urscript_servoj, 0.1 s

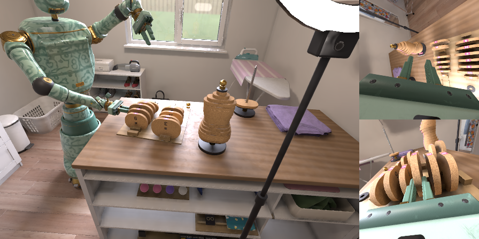R joints 68 12 -113 76 -21 -69 -36, 599 19 877, 93 36 -9, 37 -93 0, 15. L joints 129 12 -115 53 127 -62 139, 716 85 1285, 68 -24 -70, -71 4 -70, 30. Torso joints 342. Base. Camera 1346 -668 1443, -43 73 -53, 85 53 5
servoj([1.1831, 0.2125, -1.9765, 1.3297, -0.3703, -1.2083, -0.6220]) # right
rq_move(220) # right
servoj([2.2582, 0.2116, -2.0048, 0.9227, 2.2210, -1.0808, 2.4179]) # left
rq_move(185) # left
set_torso([0.342])
set_base([0.000, 0.000, 0.0000])

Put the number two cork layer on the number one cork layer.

servoj([1.2220, 0.2734, -1.9437, 1.4793, -0.3058, -1.2522, -0.7024]) # right
rq_move(255) # right
servoj([2.2591, 0.2116, -2.0052, 0.9242, 2.2205, -1.0806, 2.4192]) # left
